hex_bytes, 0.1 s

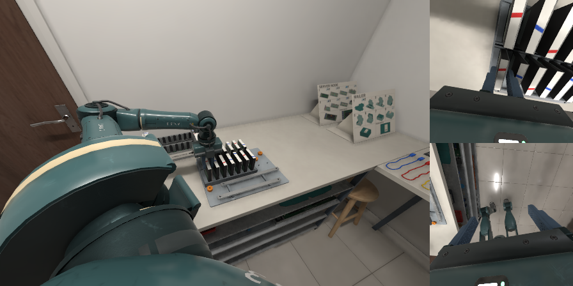R 370 225 29, 0 100 0, 59 0 -81, 110. L -30 439 444, 0 100 0, 95 0 32, 23. Base. Head 54 36. Camera 538, 0 59 81, 100 0 0

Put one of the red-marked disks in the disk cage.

800800800800800800000800800800800800800CAD800800800800800
